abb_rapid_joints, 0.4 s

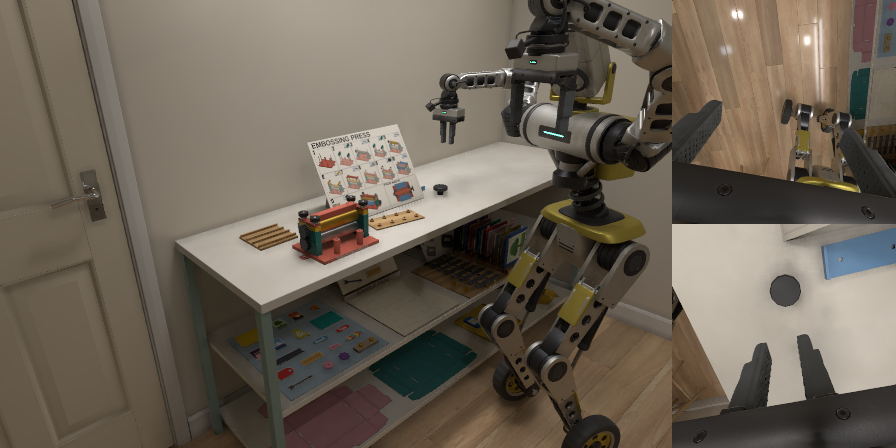R joints 67 140 -63 125 -69 90 -31, 132 -502 211, 0 0 -100, 34 -94 0, 26. L joints -34 146 51 58 129 -112 16, 458 317 442, 0 0 -100, 0 -100 0, 110. Torso joints 369. Base. Camera 1110 1041 622, -30 -88 -38, -94 34 -5
T_ROB_R: MoveAbsJ [67.3,140.1,-63.2,124.8,-69.4,89.6,-31.4], vmax, fine, tool0;
T_ROB_R: g_MoveTo 25.9;
T_ROB_L: MoveAbsJ [-33.6,146.4,51.3,57.8,128.8,-112.4,16.1], vmax, fine, tool0;
T_ROB_L: g_MoveTo 110.0;
Set_torso [369.0];
Set_base [0.0,0.0,0.0];

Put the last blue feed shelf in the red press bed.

T_ROB_R: MoveAbsJ [64.6,134.6,-62.8,114.2,-70.8,90.3,-35.7], vmax, fine, tool0;
